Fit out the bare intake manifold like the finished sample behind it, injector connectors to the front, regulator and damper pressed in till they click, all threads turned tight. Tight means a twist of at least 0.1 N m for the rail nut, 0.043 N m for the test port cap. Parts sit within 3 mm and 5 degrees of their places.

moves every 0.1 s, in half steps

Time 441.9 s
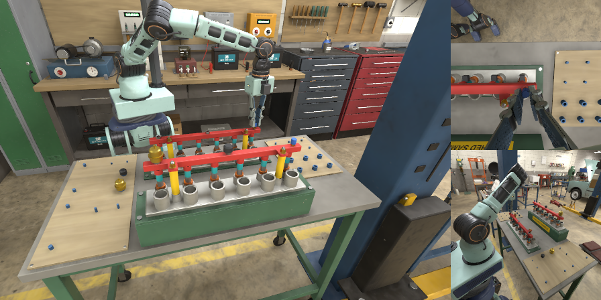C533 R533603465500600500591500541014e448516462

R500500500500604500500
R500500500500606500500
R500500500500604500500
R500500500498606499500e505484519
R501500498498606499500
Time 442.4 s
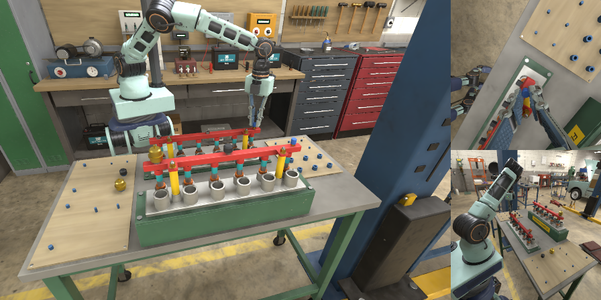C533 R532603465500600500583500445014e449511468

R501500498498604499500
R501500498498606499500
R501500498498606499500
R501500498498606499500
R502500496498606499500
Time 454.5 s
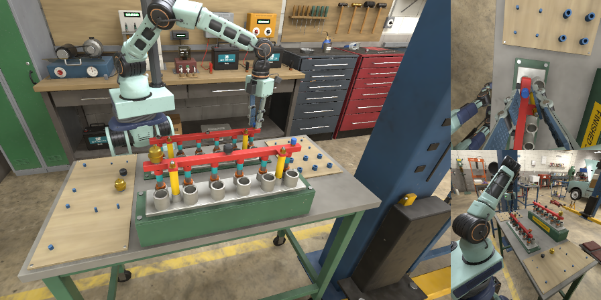C533 R533604464500600500568500427027e449509471

R501502503502396501500
R502500501500394500500
R500500500500396500500
R500500500500394500500
R500500500500394500500e495522474
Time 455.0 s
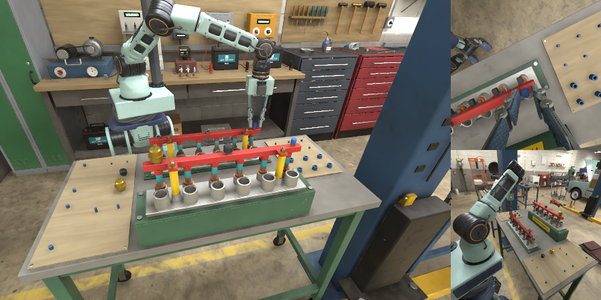C533 R533604465500600500600500508027e448514465

R500500500500396500500
R500500500502404501500
R500500500500440500500
R500502500500478500500
hold
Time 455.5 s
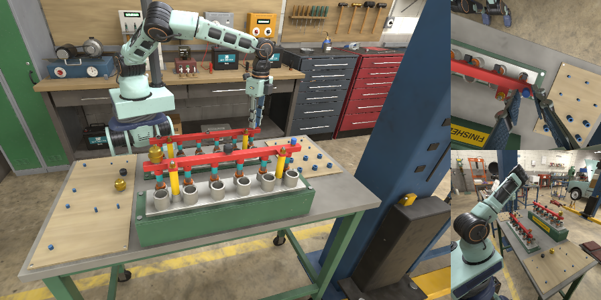C533 R533604464500600500566500575027e448518461

R502500501500500500482
hold
R500500500
hold
hold
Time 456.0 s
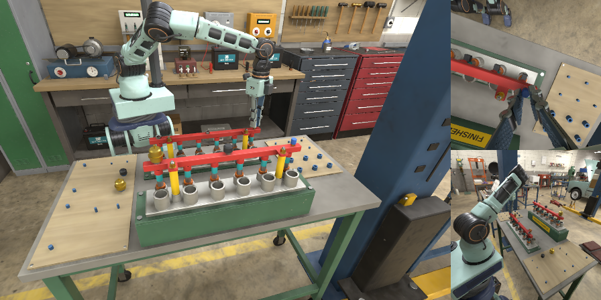C533 R533604464500600500566500576015e448518461

hold
R500500500500508500500
R500500500500546500500
R498500499500586500500
R500500500500600500500
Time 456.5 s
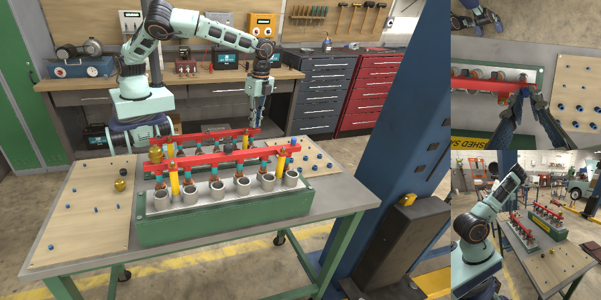C533 R533604464500600500587500549015e448516463

R500500500500604500500e504484517
R500500500500604500500
R500500500500606500500
R500500500498606499500
R502500501498604499500
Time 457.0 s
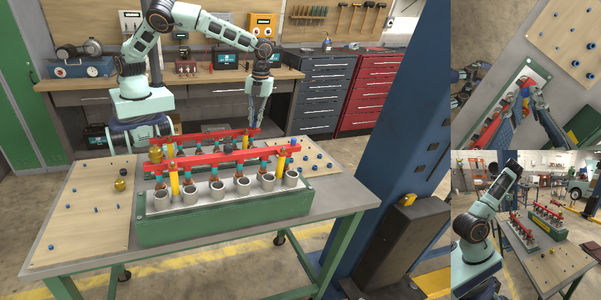C533 R532604465500600501589500454015e449511469

R502500501498608499500
R503500499498606499500e507488520
R503500499498606499500
R503500499498606499500
R503500497498606499500
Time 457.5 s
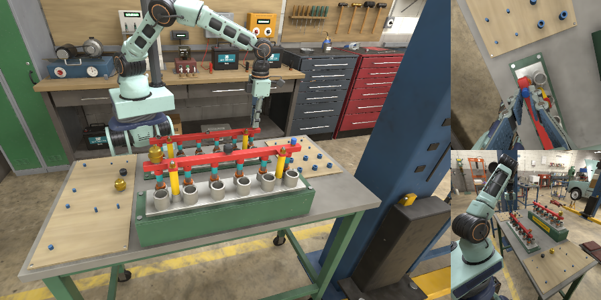C533 R532604465500600501507501400015e451507475

R503500497498604499500
R502500496497604501500
R502500494497606501500
R502500494498608499500
R502500494496604498500e506494522
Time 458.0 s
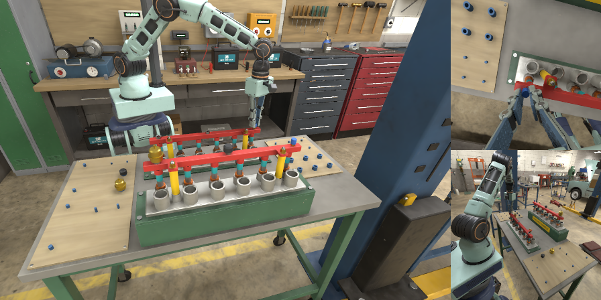C533 R533604465500600501427501432015e453504483

R500500494496606500500
R501500492497606501500
R501500492497606501500
R499500491497606501500
R499500493497608501500
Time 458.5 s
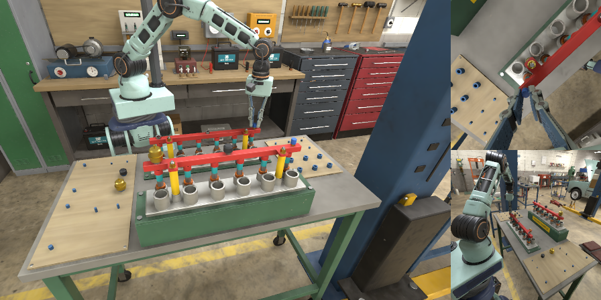C533 R533604466500600501406500535015e455503489

R499500493496606500500
R497500492497604501500
R497500492497596501500
R497500492497562501500
hold
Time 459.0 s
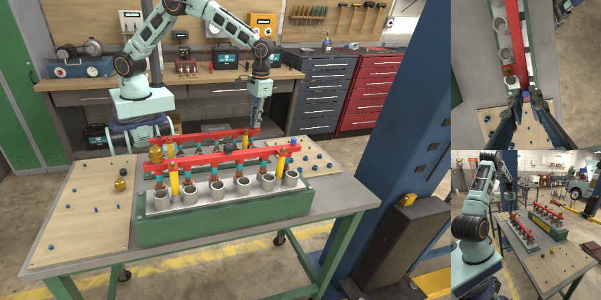C533 R533604465501600501466499594015e457502495

R496500494497504501500
hold
hold
R500500500500500500500
hold
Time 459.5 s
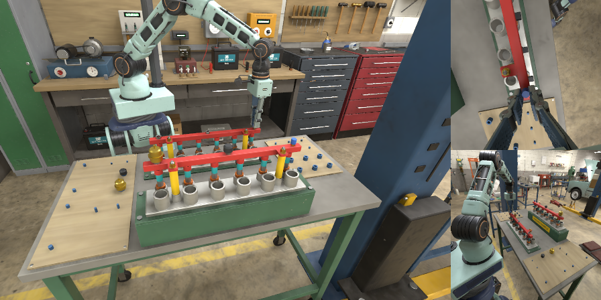C533 R533604465501600501469499595015e457502496

hold
hold
R497500497497452501511
R496500494497404501500
R497500492499388502500
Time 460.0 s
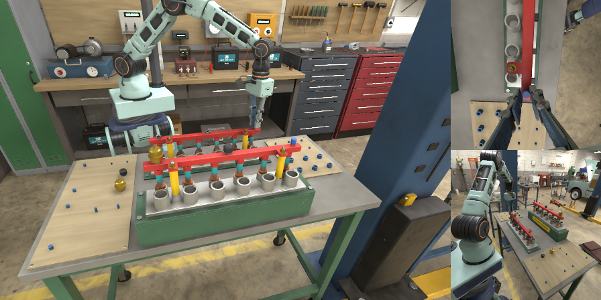C533 R533604465500600500438500579023e457502494

R499500497502388501500
R499500502502392501500
R499500502500392500500
R500500500500390500500
R500500500502390501500
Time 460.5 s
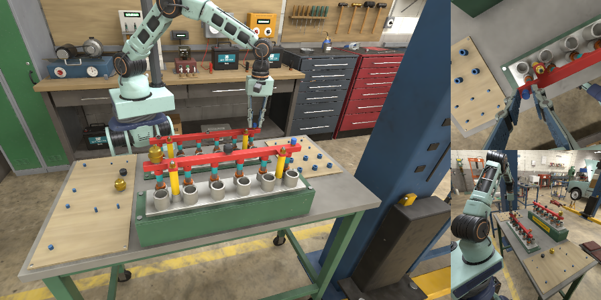C533 R533604465500600500401500484026e454503487

R500500500502394501500
R502502501500390500500
R500502500500390500500e491510468
R500500500502390501500
R500500500502392501500
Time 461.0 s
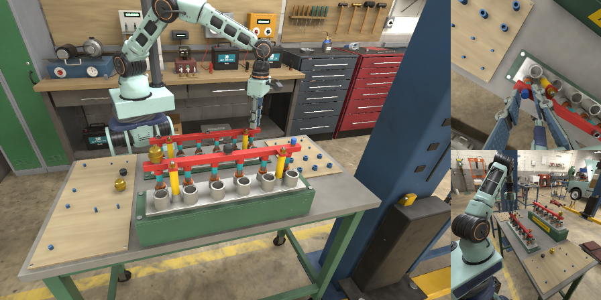C533 R533604465500600500454500411026e452505479

R499500502500390500500
R499500502500392500500
R500500500500390500500
R501502498500392500500
R500502500500392500500
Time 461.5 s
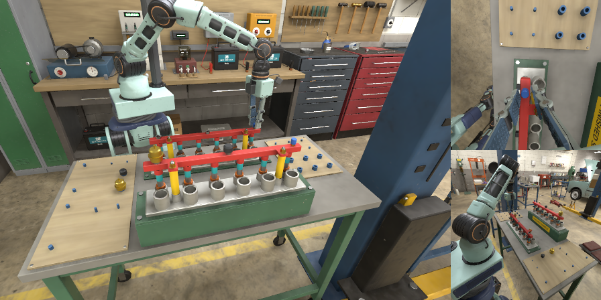C533 R533604464500600500562500421026e450508473

R502500501500388500500e495522470
R500500500500396500500
R500500500502438501500
R499500502500478500500
hold
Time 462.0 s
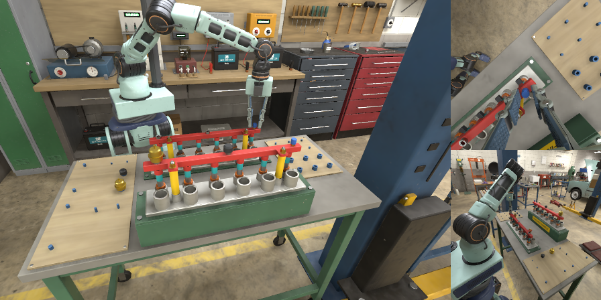C533 R533604465500600500598500481026e449512468

R500500500500500500482
hold
hold
hold
hold
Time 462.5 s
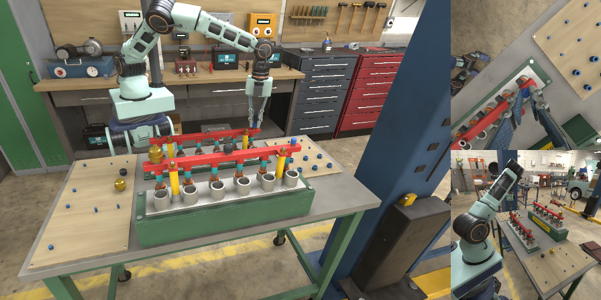C533 R533605464500600500598500481015e449512468

hold
R502498501500508500500
R500498500500544500500
R500498500500582500500
R500498500500600500500
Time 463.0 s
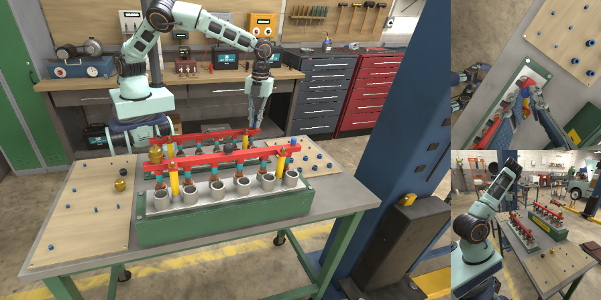C533 R532605465500600500587500450015e449510470

R503498499498602499500
R503498499499602502500
R503498499500602500500
R503498499498602499500e505490519
R503498497498602499500
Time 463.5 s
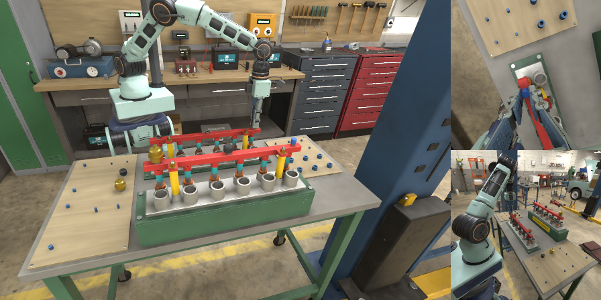C533 R532605465500600501508501400015e451507476

R502498496498604499500
R502498496498604499500
R502498494498600499500
R500500500500500500500
hold
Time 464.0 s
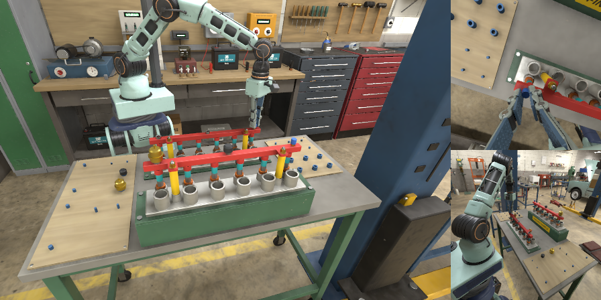C533 R533605465500600501436501423015e452505481

hold
hold
hold
R500500500500502500500
R500500500500516500500
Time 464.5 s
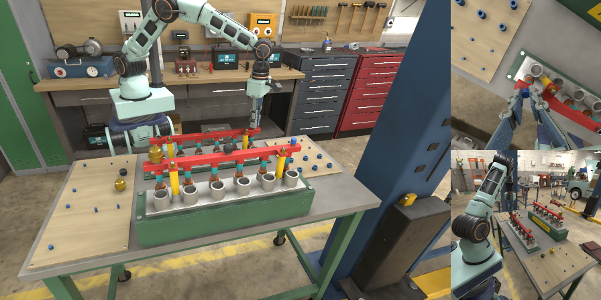C533 R533605465500600501450501413015e452505480

R500500500500530500500
R498500499500524500500
hold
hold
R498500499500518500500
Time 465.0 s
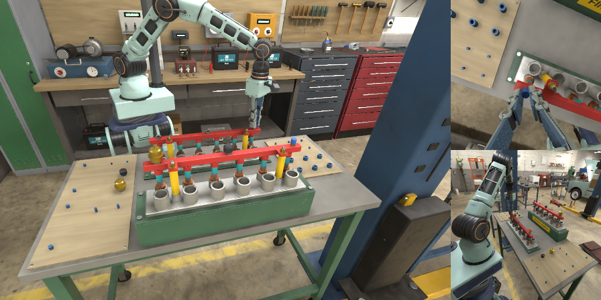C533 R533605465500600501438501422015e452504482

R498500499499532502500
R498500499499524502500
hold
R501500498500502500500
hold
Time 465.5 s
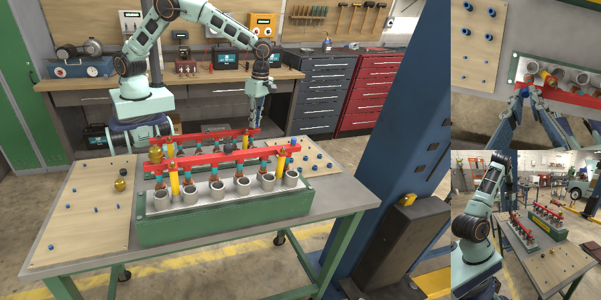C533 R533605465500600501427501432014e453504483

R499500497500500500512
hold
hold
hold
R501500503
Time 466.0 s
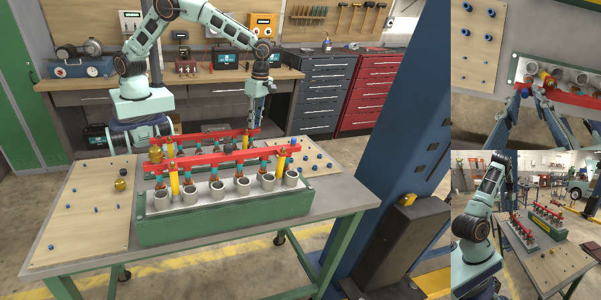C533 R532605465500600501426501432027e453504483

hold
hold
R500476500
R494456498500502500513
R462462487500506500500
R427480472500508500500
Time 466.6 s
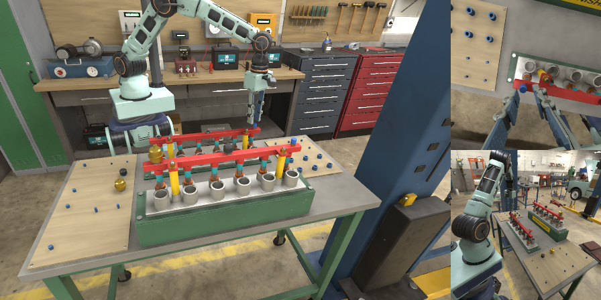C533 R529598464500600501425501434036e449500484

R404492465500510500500
R398496465500510500500
R396500464502510501500
R397502462502510501500
R395502461501510503500
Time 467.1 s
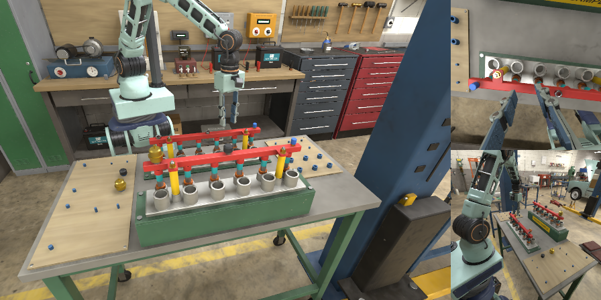C533 R502598454501600501419501441040e430487485

R394500463499510502500
R398500465499512502500
R395502461499512502500
R397502462501510503500
R396502464501510503500
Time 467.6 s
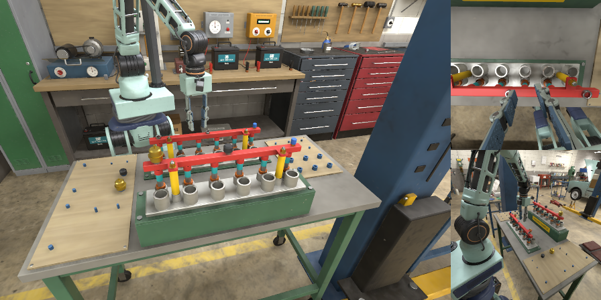C533 R473598445501600500414501449040e415480489

R396500464499510502500
R396500464499510502500
R397502462500512500500
R399506463502512501500
R398510465501510503500
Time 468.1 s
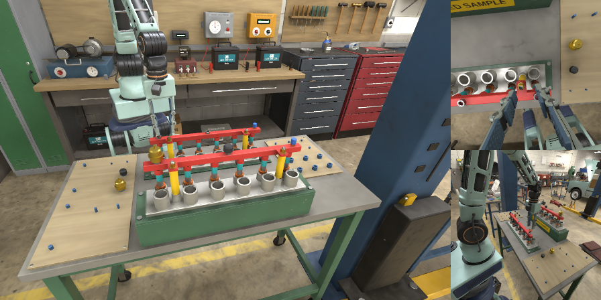C533 R447599436501600500409501458040e405477493

R400516465499510502500
R403534467499510502500
R410550467499510502500e479512461
R419566471499510502500
R426574474499510502500
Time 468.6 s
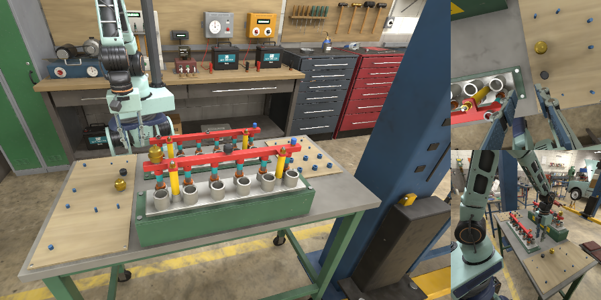C533 R420608427501600501406501467040e399479485

R439570479499510502500
R449566481497508501500
R466552488497506501500
R483536495
R494520500
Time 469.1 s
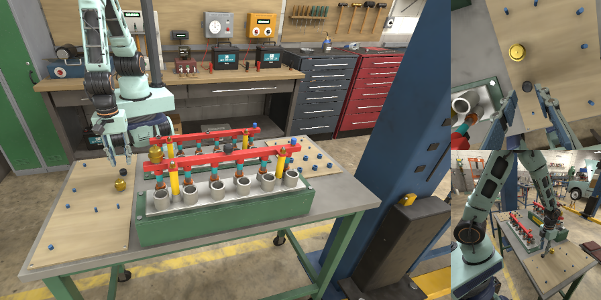C533 R407625422500600500403501474040e397485472

R498506499
hold
hold
R500514500
R499528502
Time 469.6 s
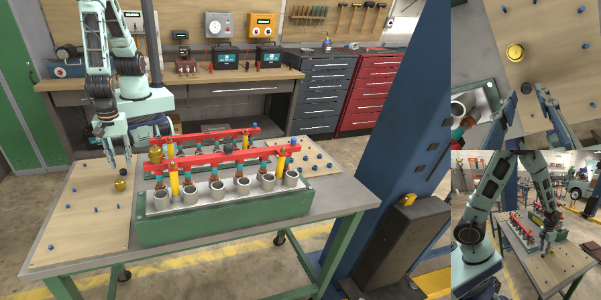C533 R406629422500600500403500474040e397486471

R499534502
R499530502
R499522502
R500516500
hold
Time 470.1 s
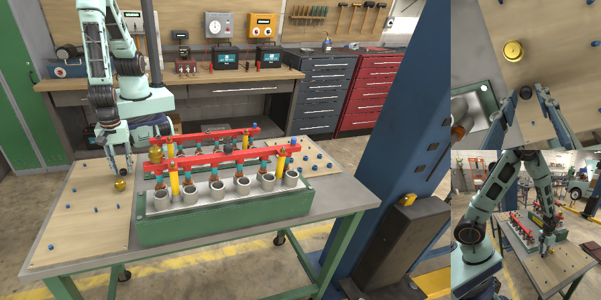C533 R406636422500600500403500474040e398490466

hold
hold
R500500500500500500460
hold
hold
hold
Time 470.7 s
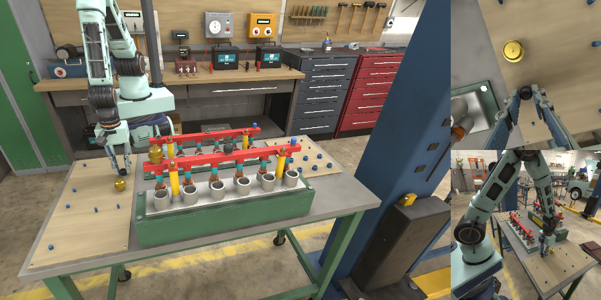C533 R406636422500600500403500474025e398490465

hold
hold
hold
hold
R500480500
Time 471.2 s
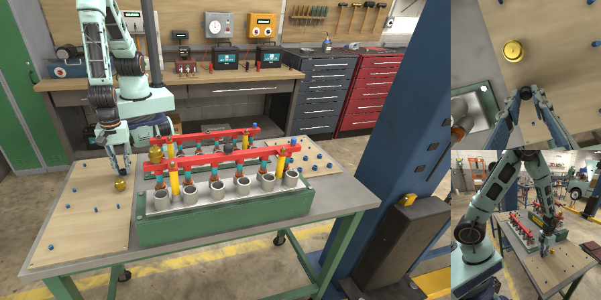C533 R406636422500600500403500474024e398490465

R502458501
R517440507
R533426514
R547418517
R554418520
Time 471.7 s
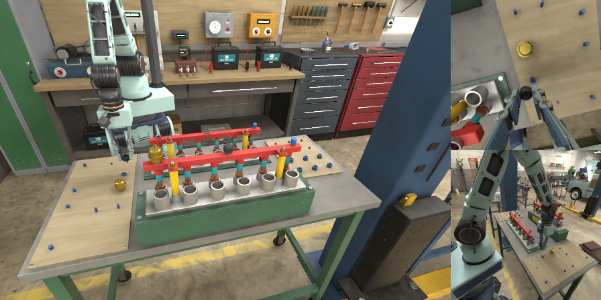C533 R412618425500600499403500474024e399482480

R558420522
R562424523
R571436527
R582450532
R590464533
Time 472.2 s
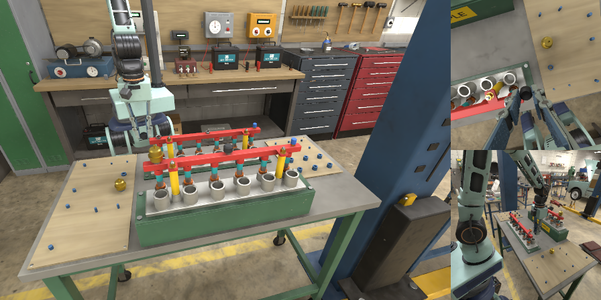C533 R431599432500600500403500474024e402476495

R591476535
R593488536
R597496538
R597500538
R597502538
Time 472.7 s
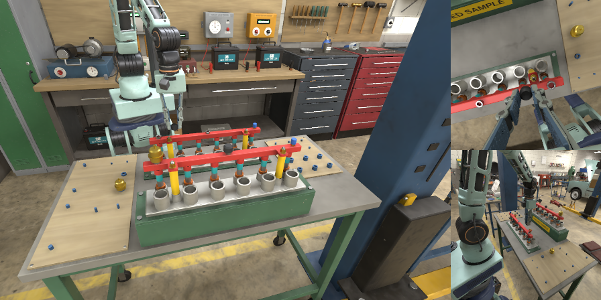C533 R457596442499600500403499474024e409477495

R595504537
R593506536
R586506533
R571508527
R544516518
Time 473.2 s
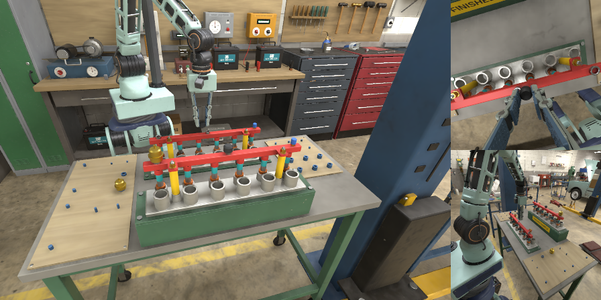C533 R480597450499600500403499474024e419481490

R524522510e513510484
R510514502
hold
R500500500
hold
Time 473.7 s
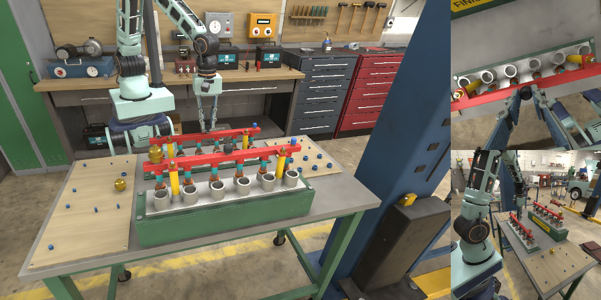C533 R485600452500600500403500474024e421482488

hold
R499504502
R498508504
R499510502
R500510500
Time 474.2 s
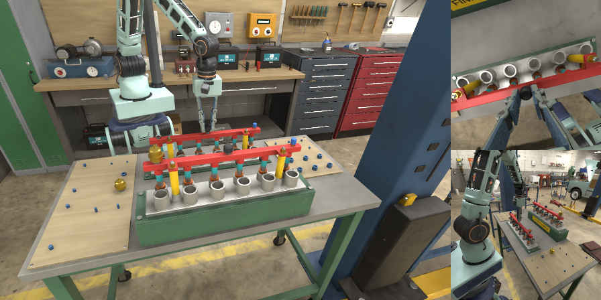C533 R485602452500600500403500474024e422483488

R500510500
R500510500
R500510500
R500510500
R500514500
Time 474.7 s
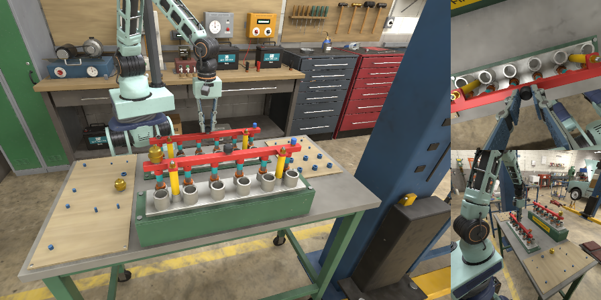C533 R485604452500600500403500474024e423483487

R500518500
R500524500
R500526500
R500530500
R501502498
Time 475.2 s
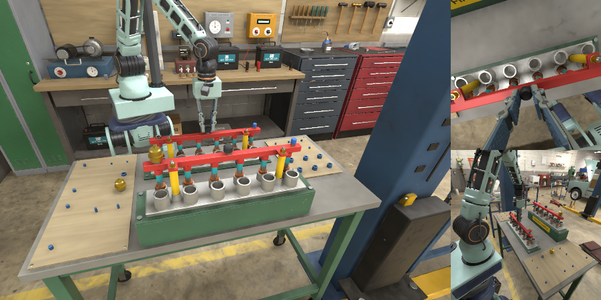C533 R485604452501600500404501474024e423483487

hold
hold
hold
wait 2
R500496500
R500494500
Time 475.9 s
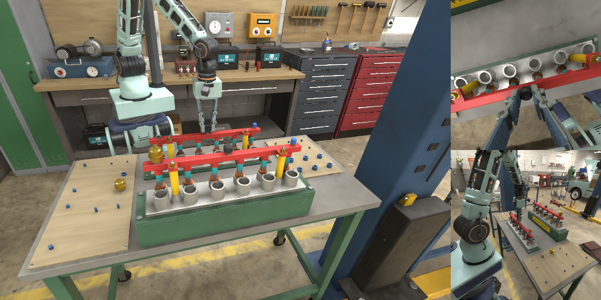C533 R485604452500600501403500474024e423483487

hold
R500492500
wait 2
R500496500
R500500500499500502512
hold
R498502499500500500500
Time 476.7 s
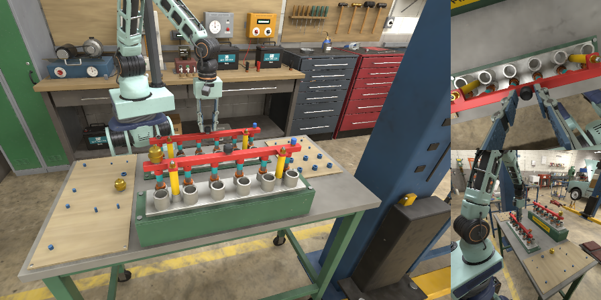C533 R485604452500600500404500474036e423483487

hold
hold
hold
R499478502
R494456498500500500509
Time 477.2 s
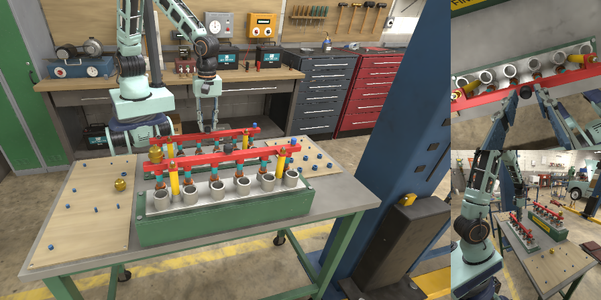C533 R484601452500600500404500474036e422483488

R468462478
R440480456
R418496441
R413502438
R415506439
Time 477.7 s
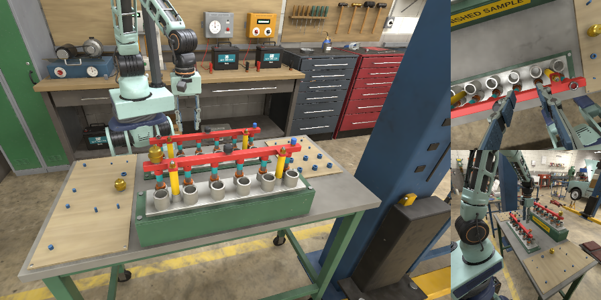C533 R465597439501600500404501474045e413479490

R415508439
R413514438
R414518441
R414526441
R417532440
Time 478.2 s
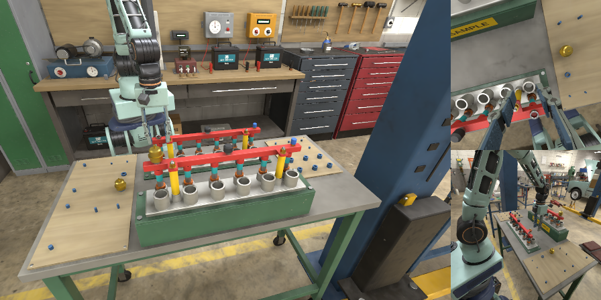C533 R441602422501600500404501474045e407480484

R418536442
R418540442
R421542444
R423542445
R428540449
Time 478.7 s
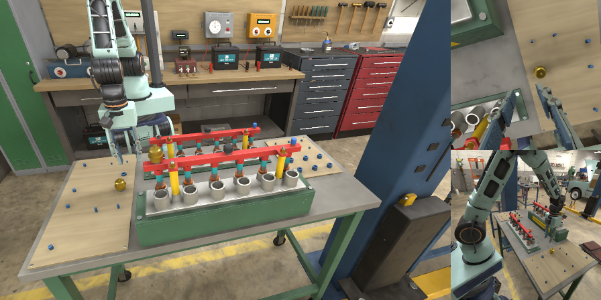C533 R419614407500600501404501474045e401486472

R438536455
R459534473
R477528486e488514478
R492516494
hold
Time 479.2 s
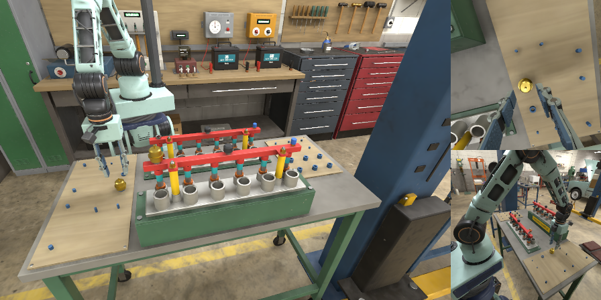C533 R411621402500600500403500474045e397491464

R502500501
hold
R500502500
R500516500
R502532501
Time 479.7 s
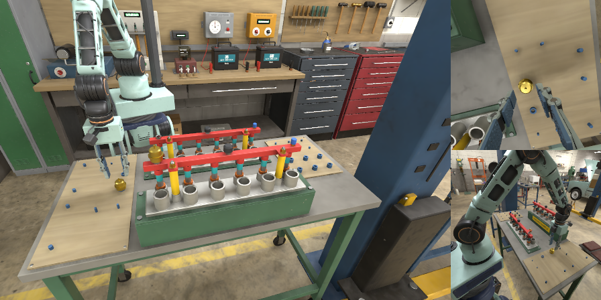C533 R411622402500600500403500474045e397492463

R502540501
R499540502
R500530500
R500520500
R500510500
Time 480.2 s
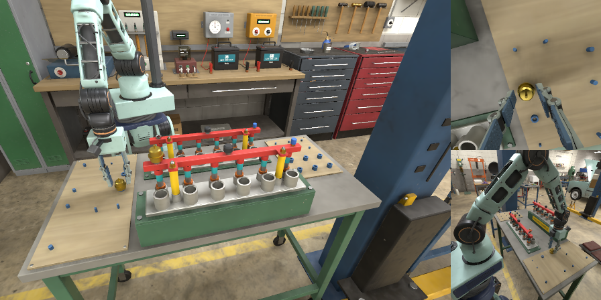C533 R411631402500600500403500474045e398496458

hold
hold
R502500501500500500460
R502500501500500500460
R500500500500500500460
